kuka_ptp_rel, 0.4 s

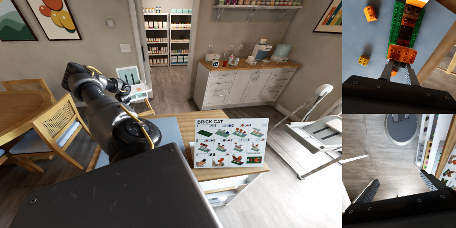R joints 126 22 -93 132 -74 32 -156, 364 -131 369, 0 0 -100, 0 100 0, 110. L joints 68 118 -107 83 -55 14 56, 48 776 110, 0 0 -100, 5 100 0, 31. Torso joints 803. Base. Head 67 39. Camera 83 77 690, 30 72 -63, 92 -39 0

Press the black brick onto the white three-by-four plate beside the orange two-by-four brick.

R: PTP_REL {A1 -0.04, A2 0.24, A3 -0.02, A4 0.18, A5 0.02, A6 -0.07, A7 -0.05}
L: PTP_REL {A1 -0.13, A2 0.56, A3 0.65, A4 0.44, A5 -0.26, A6 0.19, A7 -0.04}
L: GRIP(43.5)
